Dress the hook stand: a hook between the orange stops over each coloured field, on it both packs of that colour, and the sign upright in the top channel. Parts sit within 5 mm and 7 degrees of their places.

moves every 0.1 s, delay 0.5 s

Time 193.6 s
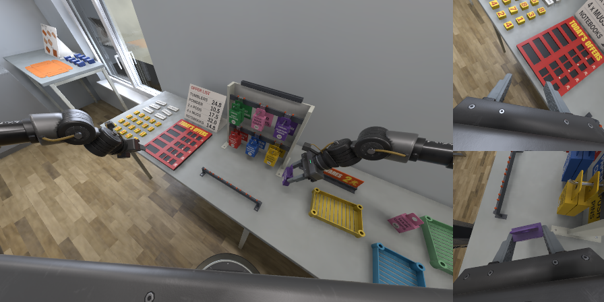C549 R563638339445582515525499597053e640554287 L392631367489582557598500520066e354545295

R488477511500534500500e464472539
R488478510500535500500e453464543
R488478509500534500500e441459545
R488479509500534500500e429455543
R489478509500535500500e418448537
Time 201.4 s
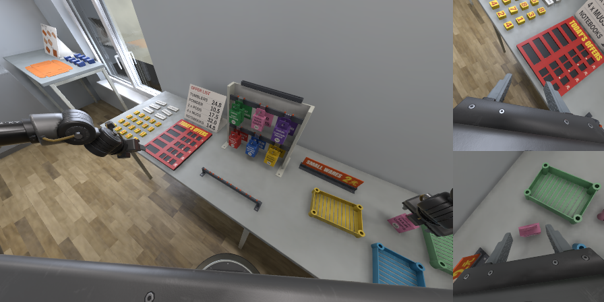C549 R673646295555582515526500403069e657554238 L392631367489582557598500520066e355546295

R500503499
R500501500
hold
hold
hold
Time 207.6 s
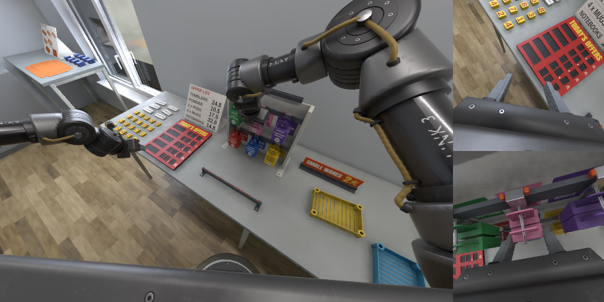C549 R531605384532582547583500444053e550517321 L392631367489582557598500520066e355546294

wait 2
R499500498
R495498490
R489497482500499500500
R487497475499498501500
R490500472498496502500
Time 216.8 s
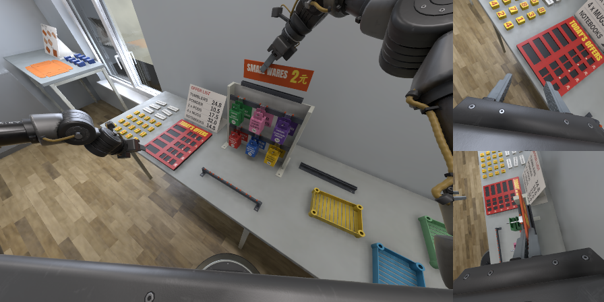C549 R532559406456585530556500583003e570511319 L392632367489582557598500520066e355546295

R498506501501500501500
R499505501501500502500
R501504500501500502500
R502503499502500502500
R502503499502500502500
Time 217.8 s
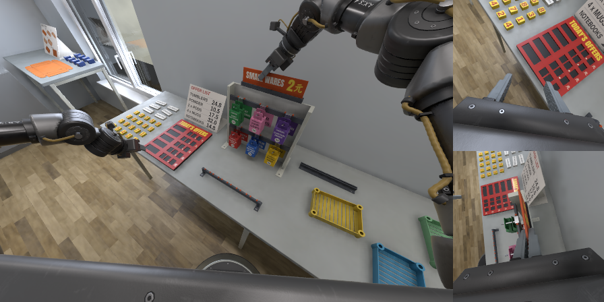C549 R532567408454583532556499583003e573516320 L392632367489582557598500520066e355546294

hold
hold
R500501500500500500523
hold
hold
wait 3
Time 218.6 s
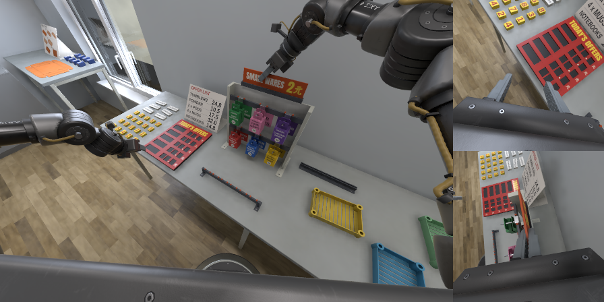C549 R532568408453582533556499583003e577516320 L392632367489582557598500520066e355546295

R500493499
R500483500
R499470498
R497460494
R492457483
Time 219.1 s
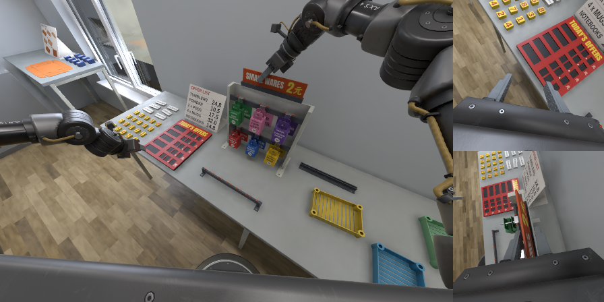C549 R532568408453582533556499583026e577516320 L392632367489582556598500520066e355546294

R484461467
R478465453
R477467445499499500500
R476469444
R474471445
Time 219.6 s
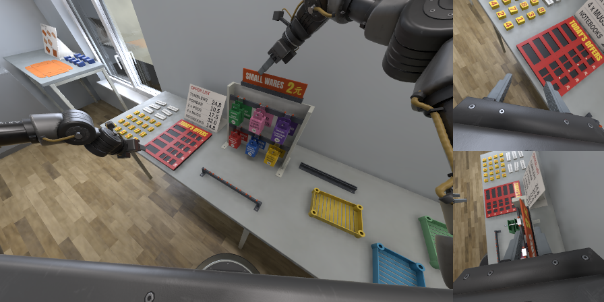C549 R532558407453582533556499583026e573511318 L392632367489582556598500520066e354546294

R477476454500499500500
R483482466
R491490480
R496495490
R498498496
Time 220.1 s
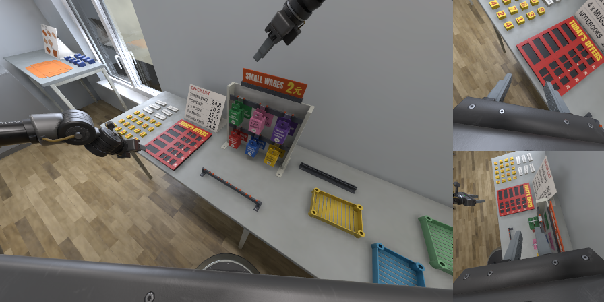C549 R521540386453582532556499583026e584497308 L392631367489582557598500520066e354546295

R499499498
hold
hold
hold
hold
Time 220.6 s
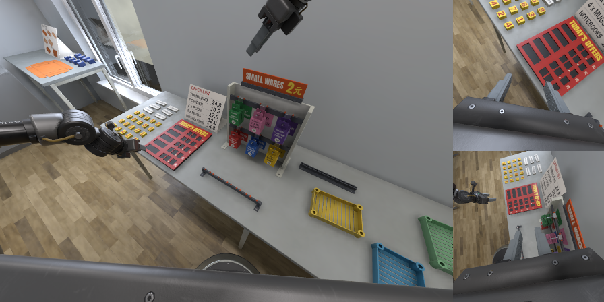C549 R514532371453582532555499583026e588492303 L392631367489582557598500520066e354546295

hold
hold
hold
hold
hold
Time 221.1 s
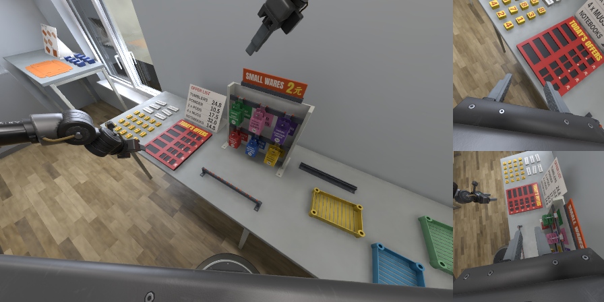C549 R514532370452582532555499584026e588492302 L392632367489582557598500520066e355546295

hold
hold
hold
hold
hold
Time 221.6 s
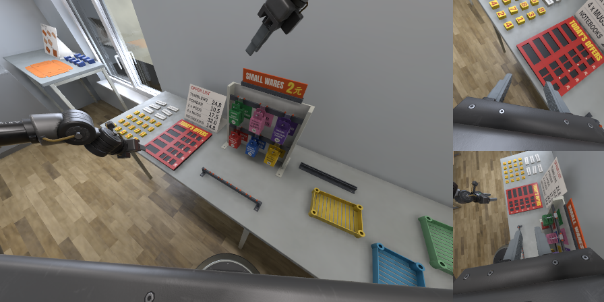C549 R514532370452582532555499584026e588492302 L392632367489582557598500520066e355546294

done
